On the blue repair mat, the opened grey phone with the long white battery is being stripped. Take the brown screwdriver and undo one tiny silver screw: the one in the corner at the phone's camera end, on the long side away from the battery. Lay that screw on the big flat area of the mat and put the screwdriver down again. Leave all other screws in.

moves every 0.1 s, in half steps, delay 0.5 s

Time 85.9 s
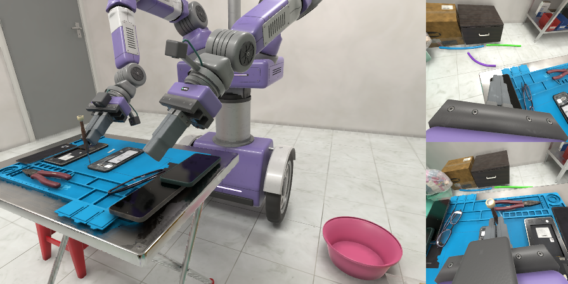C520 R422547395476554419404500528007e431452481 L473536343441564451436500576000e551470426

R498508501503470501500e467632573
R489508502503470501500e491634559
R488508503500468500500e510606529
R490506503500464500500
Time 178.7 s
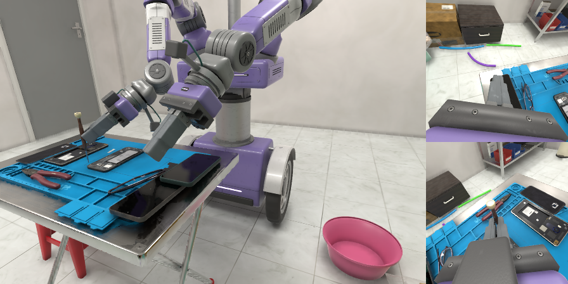C520 R421545394424554464458500591007e464457466 L473536343442564450435500576000e552470426

hold
R499500498
hold
hold
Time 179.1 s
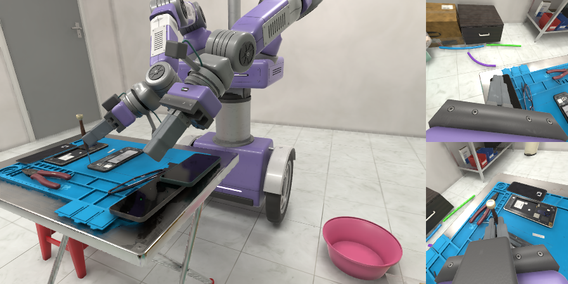C520 R422546394417554486483500598007e468471464 L473536343442564451435500576000e551470426

hold
R500502500
hold
R500502500
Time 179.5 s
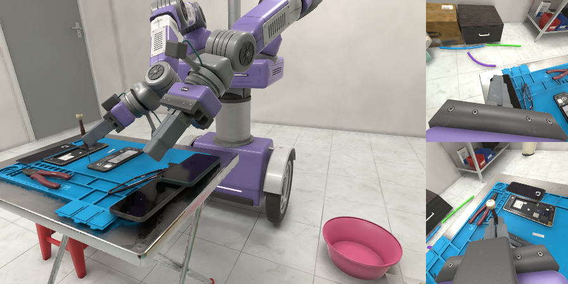C520 R422546394417554486484500599007e468473464 L473536343442564450435500576000e552470426

R500504500
hold
hold
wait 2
R500504500500500500500
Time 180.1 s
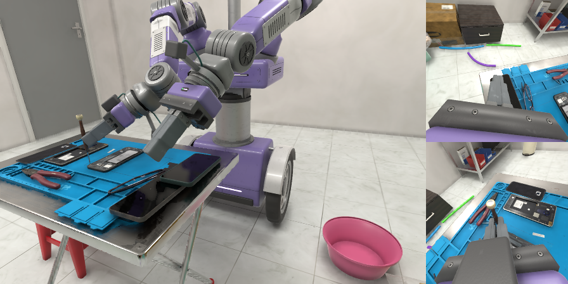C520 R422547394417554486484500599007e468473464 L473536343442564451435500576000e552470426

R500506500
R500506500500496500500
R500506500500490500500
R500506500500484500500
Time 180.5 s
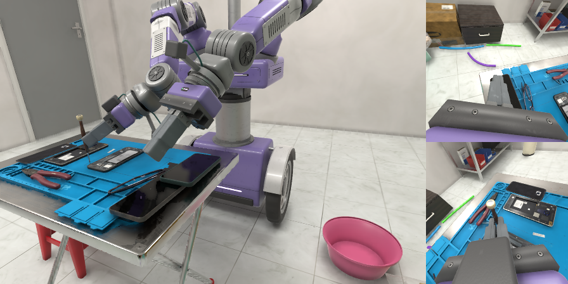C520 R422547394417554486484500599007e468474464 L473536343442564451435500576000e552470426

R500506500499480498500
R499506503501476497500
R499506503502472499500
R499506503502470499500
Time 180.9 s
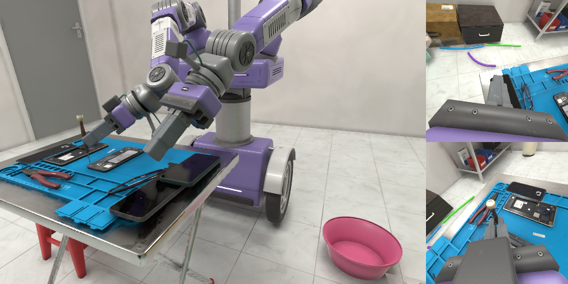C520 R422547394416553485483500598007e468473464 L473536343441564450435500576000e552470426

R499506503501472497500
R499504503501472497500
R500504500502470499500
R500504500502470499500
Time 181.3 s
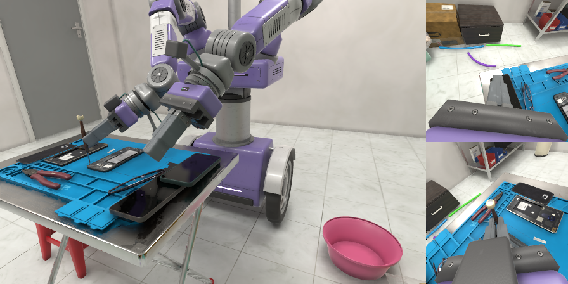C520 R422547394419553473469500595007e467465465 L473536343441564450435500576000e552470426

R499504503502470499500
R499504503502470499500
R498504501502472499500
R498504501502472499500
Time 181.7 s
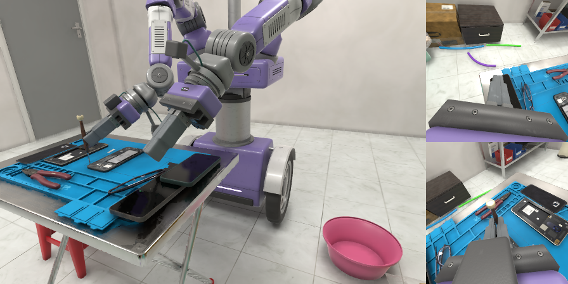C520 R422547394427553456449501586007e465457466 L473536343441564451436500576000e552470426

R498504501502470499500
R498504501502470499500
R499504503502470499500
R501502502502470499500
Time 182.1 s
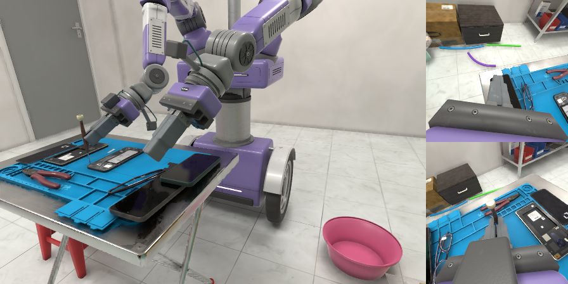C520 R422547394438553441431500573007e462452467 L473536343441564451436500576000e552470426

R500502500502470499500
R498502501501470502500
R498500501501472502500
R497500499502474499500
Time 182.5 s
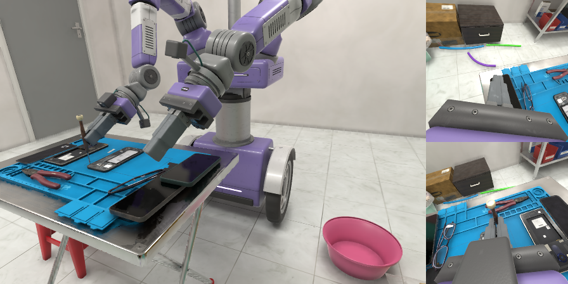C520 R421547395452553430417500556007e454449470 L473536343441564450436500576000e552470426

R499500498502476499500
R499498498500482500500
R500498500500488500500
R500494500
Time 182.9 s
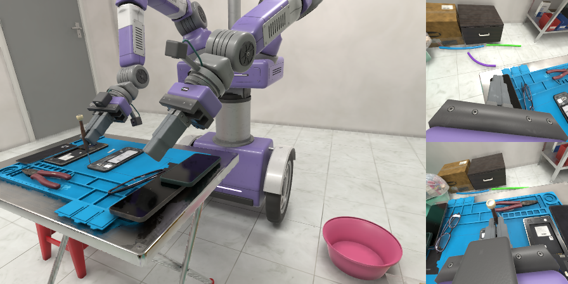C520 R421547395469553421407500537007e444449474 L473536343441564451435500576000e552470426

R499492498
R501492497
R500494500
hold
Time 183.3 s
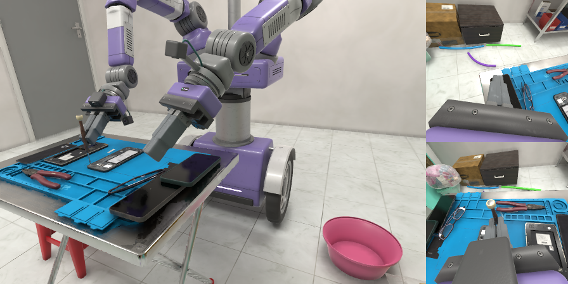C520 R421547395482554418402500522007e436449478 L473536343442564451435500576000e552470426

hold
hold
R502500499500506500500
R502500499500514500500
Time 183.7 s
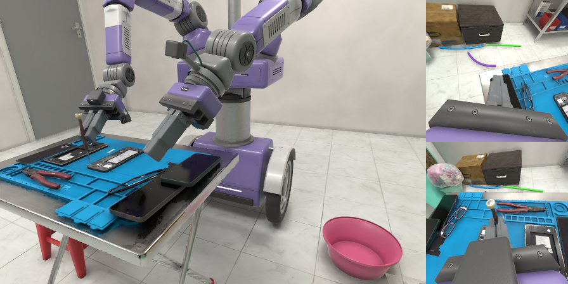C520 R421546394485554417402500518007e434449479 L473536343442564451435500576000e552470426

R502500499500528500500
R500500500498542501500
R500500500499552503500
R500500500501560502500
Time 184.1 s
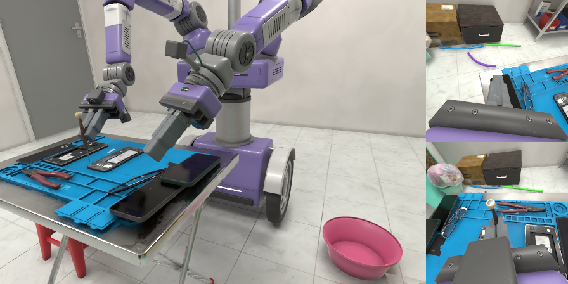C520 R421545395484554417402500519007e434448479 L473536343442564451435500576000e552470426

R501500497500562500500e594518467
R503500498500562500500e563530477
R502502499500564500500e535542484
R502502499500566500500
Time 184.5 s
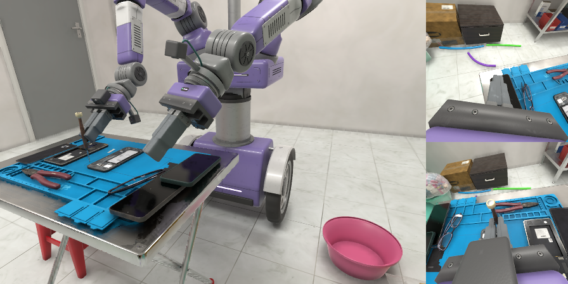C520 R421545394465553423409500541007e444447474 L473536343442564451435500576000e552470426

R501506502500562500500
R503506501500552500500
R499504503502540499500
R500502500500528500500
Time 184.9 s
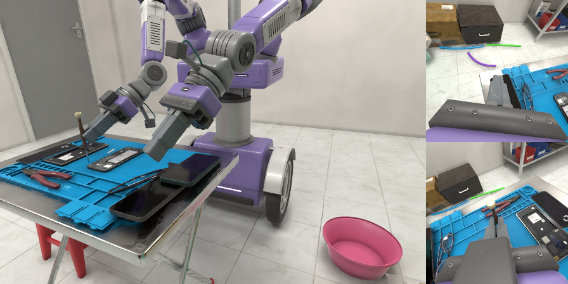C520 R421545394435553446436500577007e461451468 L473536343442564450435500576000e552470426

R500500500500516500500
hold
hold
hold
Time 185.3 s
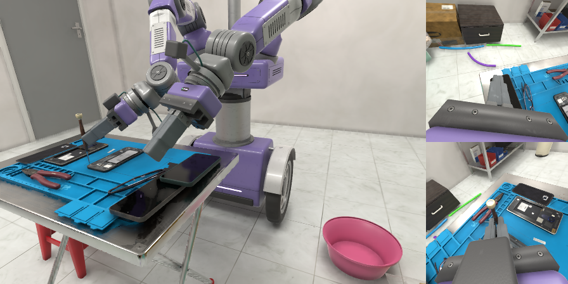C520 R422546394418553478474500597007e467465465 L473536343442564450435500576000e552470426

hold
R500500500498500501500
R500502500499500503500
hold
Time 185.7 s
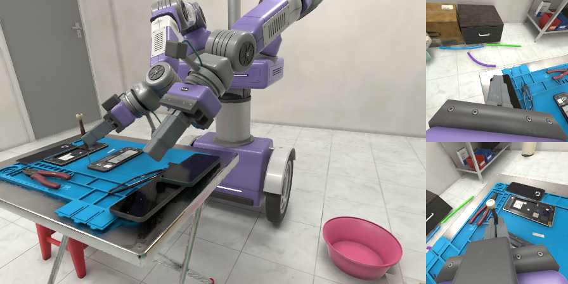C520 R422546394417554487484499599007e469473464 L473536343442564450435500576000e552470426

R500504500
hold
R500504500
hold
hold
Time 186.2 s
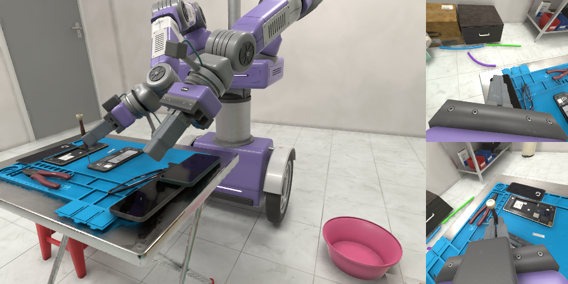C520 R422547394416553486484500599007e469474464 L473536343442564451435500576000e552470426

hold
hold
R500504500
R500506500499498498500
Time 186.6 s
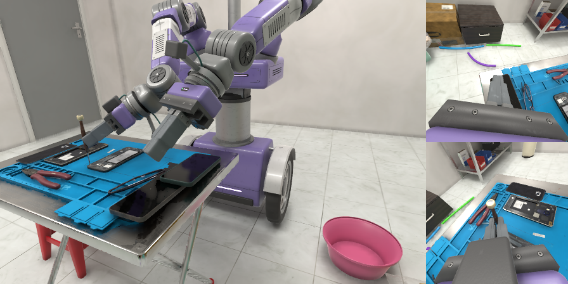C520 R422547394416552486484500599007e469475464 L473536343442564451435500576000e552470426

R500508500499494498500
R500508500499490498500
R501508502502486499500
R501508502502480499500
